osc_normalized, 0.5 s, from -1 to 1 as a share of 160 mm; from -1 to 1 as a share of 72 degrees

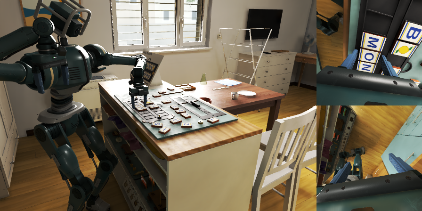R 301 -361 297, 0 0 -100, 0 -100 0, 110. L 373 186 32, 0 -1 -100, 66 75 -1, 66. Base. Camera 966 -964 522, -35 87 -36, 93 37 0

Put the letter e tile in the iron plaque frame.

[0.000, 0.000, 0.000, 0.000, 0.000, 0.000, -1.00, 0.043, 0.404, 0.230, 0.000, 0.000, 0.191, -0.27, 0.000, 0.000, 0.000]
